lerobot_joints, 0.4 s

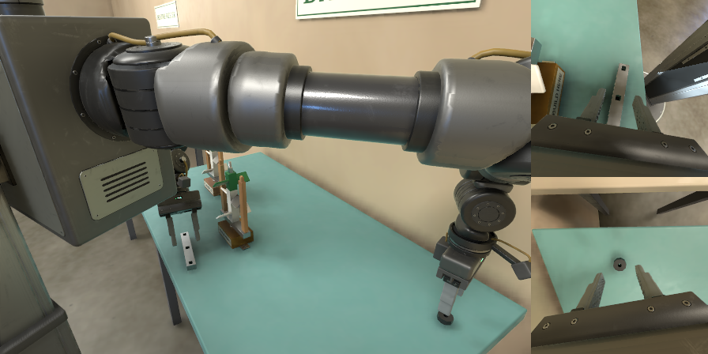R joints 96 79 -123 93 -63 0 27, 377 -609 64, 0 0 -100, -97 24 0, 55. L joints 71 19 -112 117 -38 -5 49, 264 -9 37, -39 -51 -77, -80 60 0, 49. Torso joints 738. Base. Camera -171 -559 531, 75 50 -43, 55 -84 -2
{"right_j1.pos": 95.6, "right_j2.pos": 79.0, "right_j3.pos": -122.6, "right_j4.pos": 92.6, "right_j5.pos": -62.8, "right_j6.pos": -0.2, "right_j7.pos": 27.0, "right_grip.pos": 50, "left_j1.pos": 70.6, "left_j2.pos": 19.0, "left_j3.pos": -112.2, "left_j4.pos": 116.5, "left_j5.pos": -38.3, "left_j6.pos": -4.9, "left_j7.pos": 49.5, "left_grip.pos": 45, "t1.pos": 738.0, "forward.pos": 0.0, "left.pos": 0.0, "turn_left.pos": 0.0}

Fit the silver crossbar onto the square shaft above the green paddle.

{"right_j1.pos": 95.6, "right_j2.pos": 79.0, "right_j3.pos": -122.6, "right_j4.pos": 92.6, "right_j5.pos": -62.8, "right_j6.pos": -0.1, "right_j7.pos": 27.0, "right_grip.pos": 50, "left_j1.pos": 68.1, "left_j2.pos": 18.0, "left_j3.pos": -112.9, "left_j4.pos": 113.8, "left_j5.pos": -37.5, "left_j6.pos": -5.7, "left_j7.pos": 47.2, "left_grip.pos": 32, "t1.pos": 738.1, "forward.pos": -0.1, "left.pos": 0.0, "turn_left.pos": 0.0}
